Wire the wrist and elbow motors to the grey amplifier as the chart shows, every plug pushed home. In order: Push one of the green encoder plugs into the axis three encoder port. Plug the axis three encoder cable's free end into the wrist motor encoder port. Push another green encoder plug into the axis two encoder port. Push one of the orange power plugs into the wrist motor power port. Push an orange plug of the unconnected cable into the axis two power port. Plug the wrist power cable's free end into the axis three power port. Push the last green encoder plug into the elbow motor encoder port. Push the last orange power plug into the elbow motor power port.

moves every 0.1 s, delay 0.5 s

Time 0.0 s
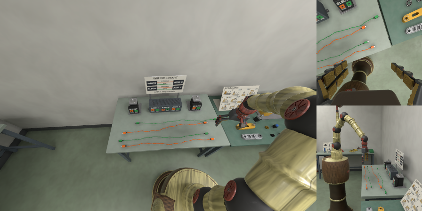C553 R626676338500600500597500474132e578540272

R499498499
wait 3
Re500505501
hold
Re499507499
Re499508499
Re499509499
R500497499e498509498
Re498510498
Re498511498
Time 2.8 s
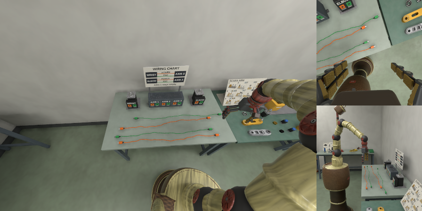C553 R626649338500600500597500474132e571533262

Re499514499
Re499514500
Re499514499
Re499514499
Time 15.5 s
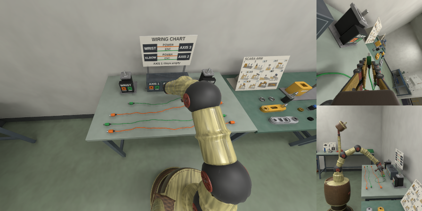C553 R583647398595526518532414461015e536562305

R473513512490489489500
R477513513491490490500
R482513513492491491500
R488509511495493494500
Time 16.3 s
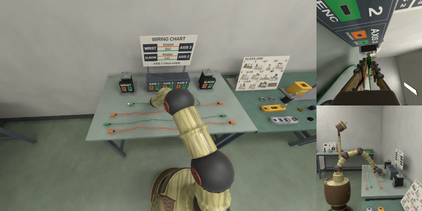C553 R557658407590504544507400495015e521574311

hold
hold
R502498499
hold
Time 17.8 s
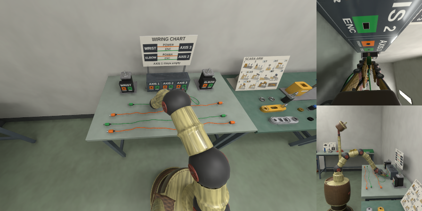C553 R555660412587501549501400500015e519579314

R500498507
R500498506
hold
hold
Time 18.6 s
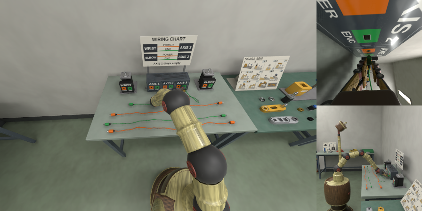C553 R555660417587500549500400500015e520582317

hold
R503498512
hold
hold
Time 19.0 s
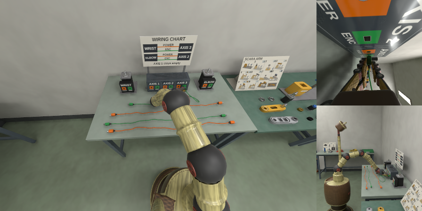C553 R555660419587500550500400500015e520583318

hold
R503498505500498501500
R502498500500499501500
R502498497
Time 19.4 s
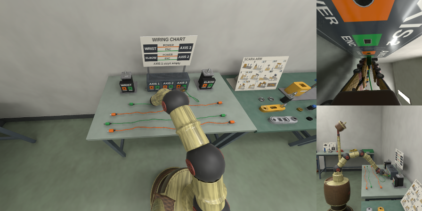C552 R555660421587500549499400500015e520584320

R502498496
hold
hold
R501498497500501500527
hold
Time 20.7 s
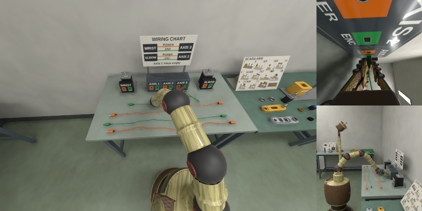C553 R555660417587500549500400500021e520582316

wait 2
R498498496
R494498493
R489496489499499501500
R486494485498498502500
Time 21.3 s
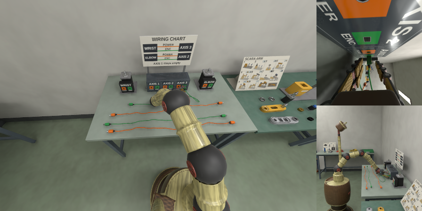C553 R555660417587500549500400500042e520582317

R483489483496496504500
R482485481493494506500
R482481481491492508500
R480480482489490510500
R478481484488490511500
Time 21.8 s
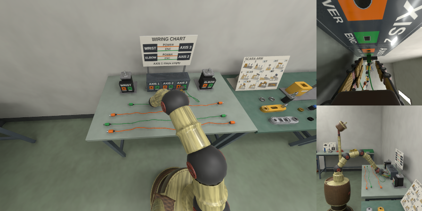C553 R552660415587501550500400501042e518581315

R476482484488490511500
R474484485488490510500
R473485486489490510500
R471487486488490511500
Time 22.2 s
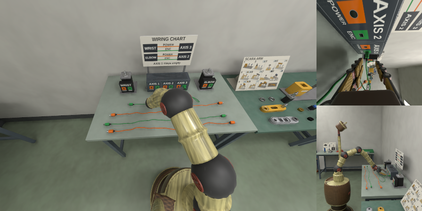C553 R544655408581512557508401511042e518568304

R471488486488489511500
R471488487488489511500
R470490487488490511500
R469490487488490511500
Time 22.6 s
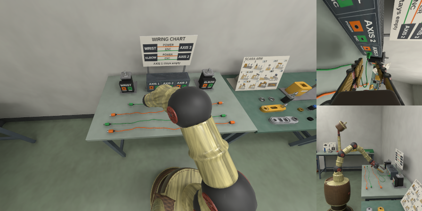C553 R534648401568534565519406530042e522552289

R469491487488489511500
R469492488488489511500
R468493488488489511500
R468494488488489511500
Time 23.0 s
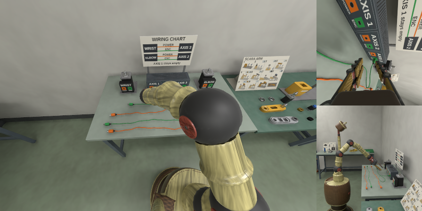C553 R521643396551555567526417548042e527542276

R468494488488489511500
R468495488487489511500
R467495488487489511500
R467496488488489511500
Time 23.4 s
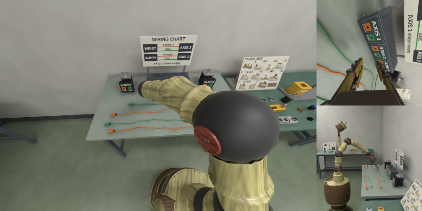C553 R507640391531572562529431566042e531536269

R467497488488489511500
R467498488488489511500
R467498488488489511500
R467500488488489511500
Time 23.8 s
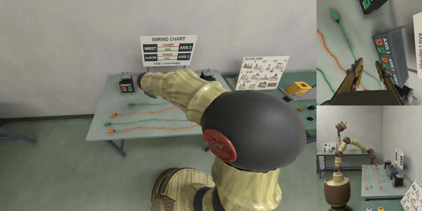C553 R493638386510585552527448581042e533533267

R467500488488489511500
R467502488488489511500
R469503488488489511500
R472505489489490510500
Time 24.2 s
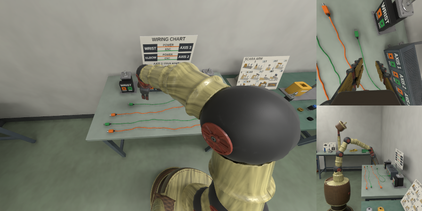C553 R478637381489592536519466592042e532533269

R476505490490491509500
R483505492493493507500
R490503495495496505500
R496501496
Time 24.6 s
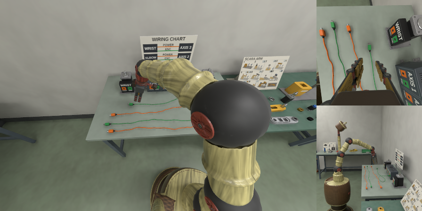C553 R464638376471594517508484598042e530536275

R500499498499499501500
hold
hold
hold
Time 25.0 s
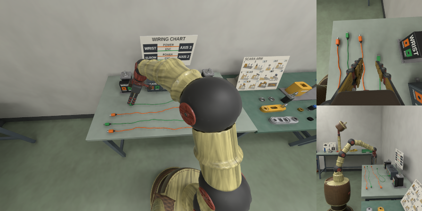C553 R454640372459591500496498600042e527540282

hold
R500505505500502499500
R500514512500503498500
R500525521500505497500
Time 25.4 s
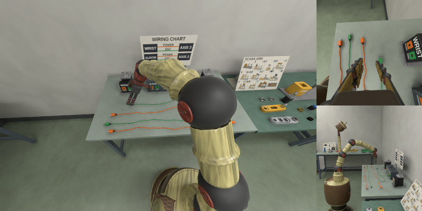C553 R453641371457590497494500600042e526541284

R500531527501507496500
R499533523501506497500
R498530516501505498500
R498522508
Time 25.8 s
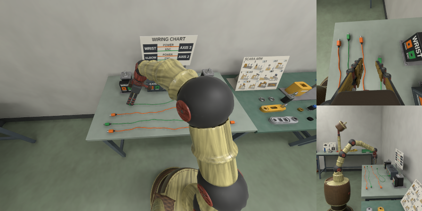C553 R452643373458591498496500600042e526542285

R498514501
R500506498
R501501498
hold
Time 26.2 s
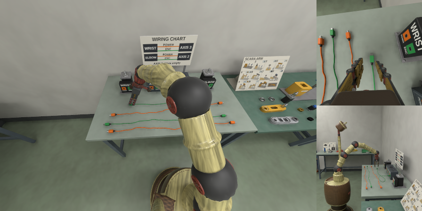C553 R452657383462593501504501600042e521549294

hold
R499503500500500500488
R497508500500500500482
R497508499
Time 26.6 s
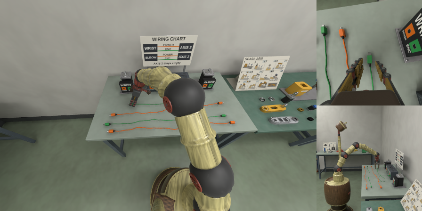C553 R451663384463593502506500600042e519552297

R498504499
hold
hold
hold
R501498499500500500472
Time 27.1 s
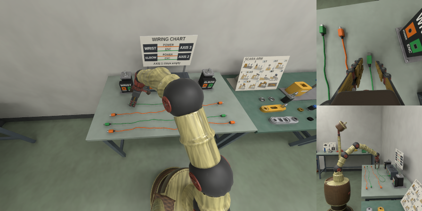C553 R450665385463593502506500600042e519554298

hold
hold
hold
hold
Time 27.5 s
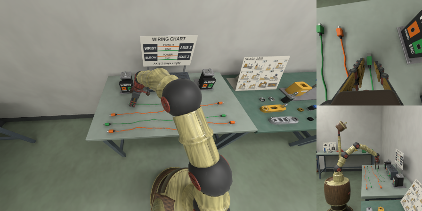C553 R450667385463593502506500600028e518554299

hold
hold
hold
R502494499
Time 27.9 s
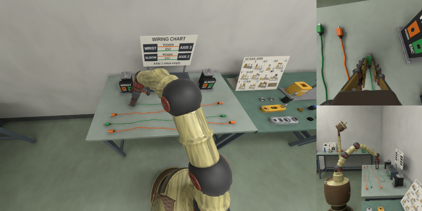C553 R450667385463593502506500600018e518554299

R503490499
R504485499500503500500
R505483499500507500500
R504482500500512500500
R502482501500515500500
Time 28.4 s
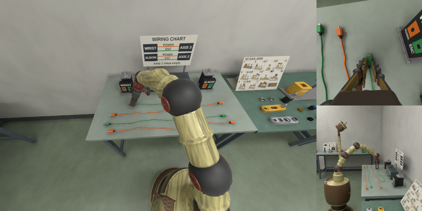C553 R450667385463593502506500600017e518554299

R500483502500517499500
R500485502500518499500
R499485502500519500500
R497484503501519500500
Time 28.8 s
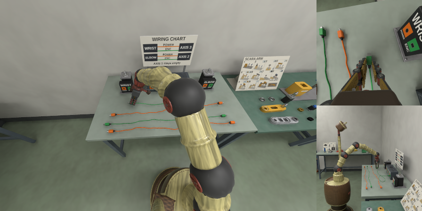C553 R451662385463593504511500599018e520552296

R496486505501518500500
R495487506500518500500
R494490507500519500500
R493492509500519500500
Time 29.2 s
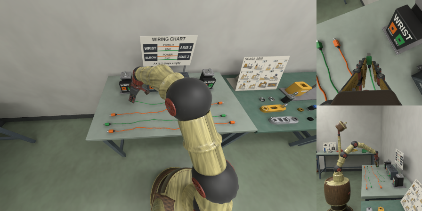C553 R452656386466593513535500594017e521548292

R492495509500518500500
R492498509501518500500
R493500510501519500500
R494501510501519500500
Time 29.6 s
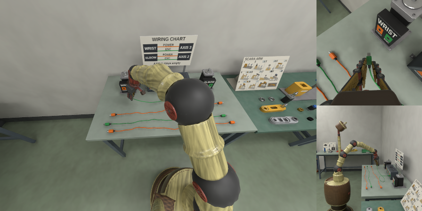C553 R450650389470593522559500580017e519546289

R494503510501519500500
R495504510501519500500
R496504511500518500500
R497505510500518500500
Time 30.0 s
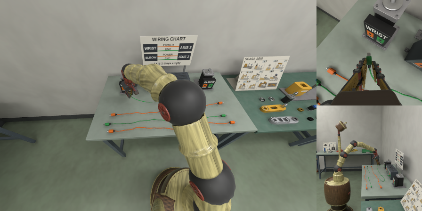C553 R446649393478593529579500561017e515548289

R498505509501517500500
R499505508501515500500
R499502505501511501500
R500501502500507501500
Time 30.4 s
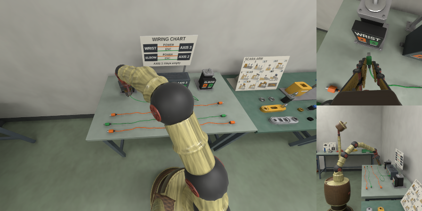C553 R444651398487593535593499536017e510552292

R500498500
hold
hold
hold
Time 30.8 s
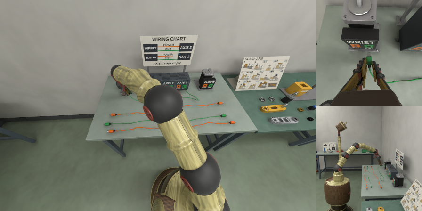C553 R442654402496593537599499512017e505557295

R501498499
R499498502
R498499505499500500500
R498499507
R498498507
R499497506
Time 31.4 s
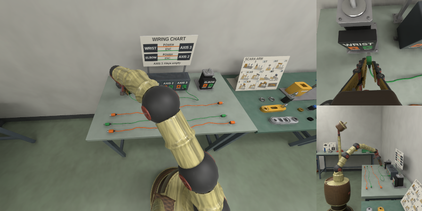C553 R442654403498593537600500506017e504558296

R500498505
R501499505
R501501505
R500500505
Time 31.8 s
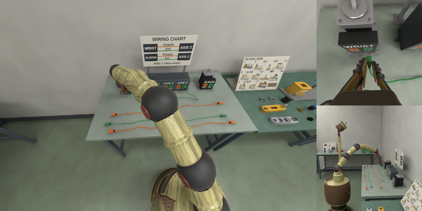C553 R441655406498593536600500506017e503561299

R500498506
R500498506
hold
hold
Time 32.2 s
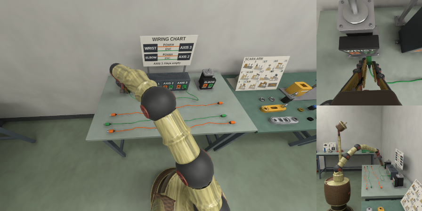C553 R441655409498593536600500506017e502563301

R500499507502500501500
R500499511
R500500513503500500500
R500500513
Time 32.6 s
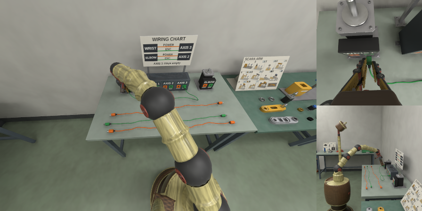C553 R441655411498594535600500506017e502565303

R499500511
hold
hold
R500500505503500501500
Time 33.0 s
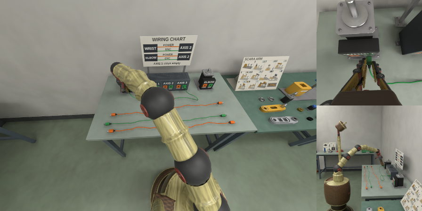C553 R440655412497594535600501506017e501566305

R501500500
R501499498502500501500
R501499497
hold
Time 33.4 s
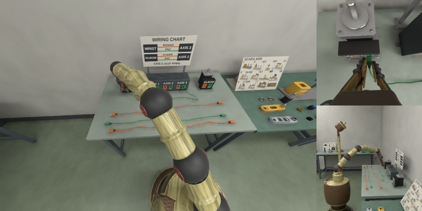C552 R440655414499594535600499506017e500568307

hold
R501498498500500500525
hold
hold
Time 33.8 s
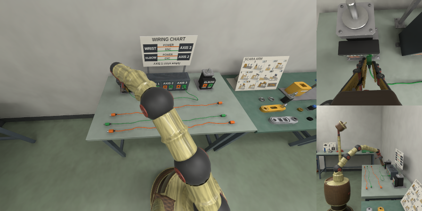C553 R440655412498593536600500506017e501566304

hold
R501498498
hold
hold
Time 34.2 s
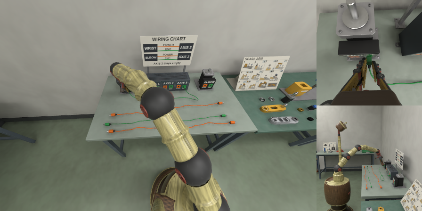C553 R440655412498593537600500506017e502565302

hold
hold
hold
R501494497
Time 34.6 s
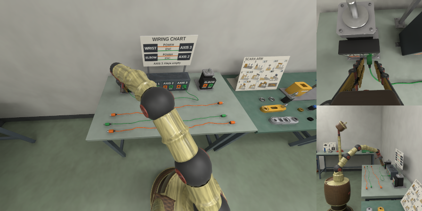C553 R441655411498593537600500506038e502565302

R501490494
R501484490500499501500
R501479487500496501500
R501474485501492500500
R500474483501488500500
R498476482500484501500
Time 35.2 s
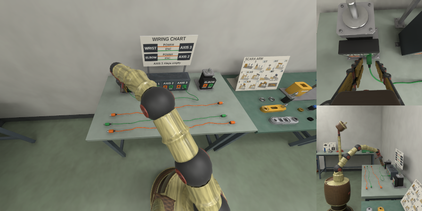C553 R441654411498593537600500506042e502564302

R496478482500482501500
R495480480500481501500
R493481478500481500500
R491484477500481500500
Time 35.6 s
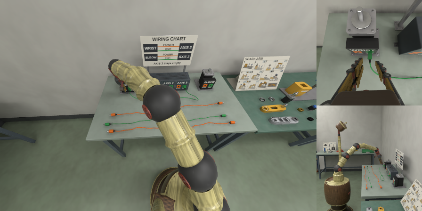C553 R441646406494593537599500514042e505558297

R489487476500480501500
R489490476500480501500
R489491475501481501500
R487493475501481501500
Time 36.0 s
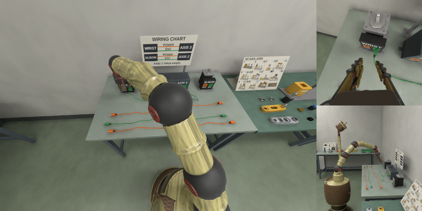C553 R438637398484592535592501540042e510551291

R486495474500481501500
R486498475500481501500
R487500475500481501500
R487502475500480501500
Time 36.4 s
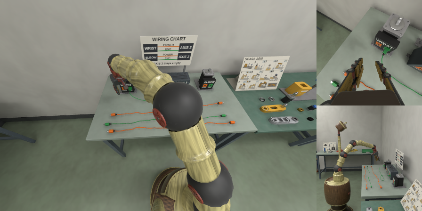C553 R434633388474592529576501565042e513546285

R487503475500480501500
R486505476500481501500
R486506476500481501500
R487508476500481501500
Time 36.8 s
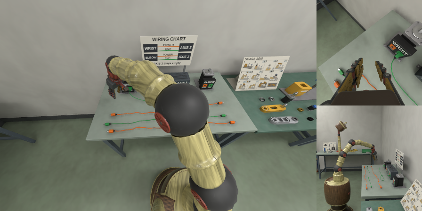C553 R427632378465591522555501584042e514543282

R488509478501481501500
R490510480501482501500
R491510482500484501500
R494508487500488501500
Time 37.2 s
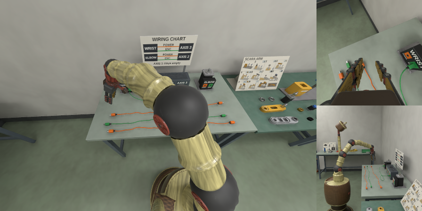C553 R421634368460591511528501596042e513543281

R497505492500493501500
R499501495500497501500
R501499497500499500500
R501498499
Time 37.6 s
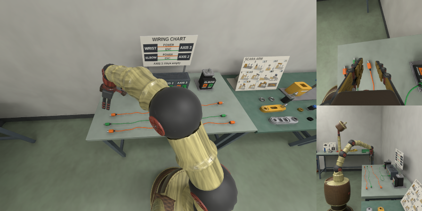C553 R416639359457590501501500600042e511545281

hold
R501499498500500500496
R502504491
R503512483
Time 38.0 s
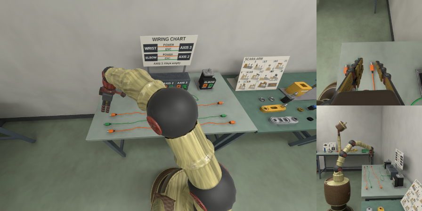C553 R414642356456590497492500600042e510546282

R505522473
R506529466500501500500
R504532468
R502531477
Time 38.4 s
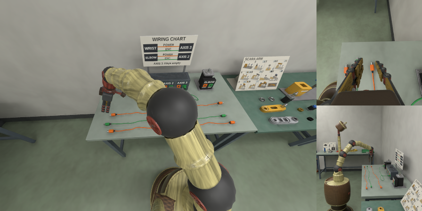C553 R414642356457590496491500600042e510546282

R500524488
R499516495
R499506498
R500501499
